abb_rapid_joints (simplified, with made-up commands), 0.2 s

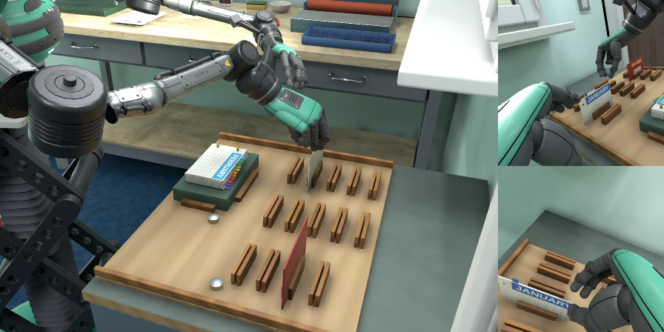R joints 64 40 -73 94 29 -66 93, 609 -137 128, 21 26 -94, 89 -46 7, 14, tips 15 32 125, 24 62 126, 6 61 125, -10 40 66, -22 39 59. L joints 62 39 -67 57 141 -60 -64, 574 129 136, -14 -61 -78, -55 71 -45, 96, tips 15 12 123, 21 -106 124, 4 -106 125, -13 -107 122, -28 -104 102. Torso joints 324. Base. Camera 446 -974 580, 5 86 -52, 100 -6 0
T_ROB_R: MoveAbsJ [64.4,40.3,-73.3,93.8,29.0,-66.2,92.9], v10, fine, tool0;
T_ROB_R: g_MoveTo 14.4;
T_ROB_R: Set_thumb [15.0,32.2,124.5];
T_ROB_R: Set_index [23.6,61.7,125.8];
T_ROB_R: Set_middle [5.8,61.5,125.2];
T_ROB_R: Set_ring [-10.3,39.9,66.0];
T_ROB_R: Set_little [-21.6,38.6,59.5];
T_ROB_L: MoveAbsJ [61.9,38.9,-67.3,56.8,141.3,-59.6,-63.5], v10, fine, tool0;
T_ROB_L: g_MoveTo 96.0;
T_ROB_L: Set_thumb [15.1,12.0,123.1];
T_ROB_L: Set_index [21.1,-105.7,124.2];
T_ROB_L: Set_middle [4.0,-106.2,125.3];
T_ROB_L: Set_ring [-12.5,-106.9,121.6];
T_ROB_L: Set_little [-28.1,-104.4,102.2];
Set_torso [323.7];
Set_base [0.0,0.0,0.0];

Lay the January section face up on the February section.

T_ROB_R: MoveAbsJ [62.3,39.7,-74.7,92.9,20.7,-62.9,96.3], v80, fine, tool0;
T_ROB_R: g_MoveTo 14.7;
T_ROB_R: Set_thumb [15.0,32.0,124.5];
T_ROB_R: Set_middle [5.8,61.4,125.2];
T_ROB_R: Set_ring [-10.3,39.9,65.9];
T_ROB_R: Set_little [-21.4,38.5,59.5];
